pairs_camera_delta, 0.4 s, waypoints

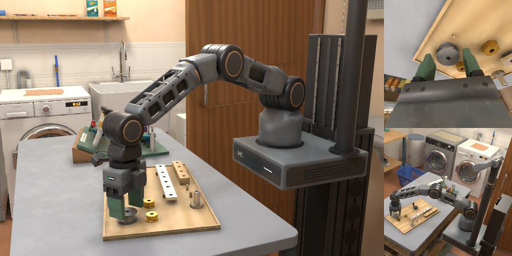R -151 183 914, 0 97 24, 47 -21 86, 60. Base. Camera 439, 0 -97 -24

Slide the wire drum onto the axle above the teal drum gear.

position x=+1 y=+19 z=+5 rotation rx=-0.1 ry=-0.3 rz=-0.4 | base forward=+0 left=+0 turn_left=+0.0
